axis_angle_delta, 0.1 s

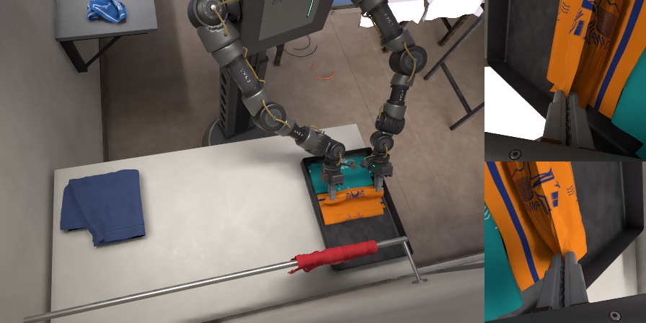R 649 16 866, 68 -19 -71, 68 -19 71, 2. L 705 214 866, 68 -19 -71, -68 19 -71, 2. Base. Camera 790 -565 2089, -33 24 -91, 45 89 7

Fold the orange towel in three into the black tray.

right position: -0.7 0.2 -1.2; rotation: -0.05 1.00 0.00 1.1; gripper: 0.0
left position: -0.7 0.2 -1.2; rotation: 0.26 0.97 0.00 0.7; gripper: 0.0
base: 0.0 0.0 0.0
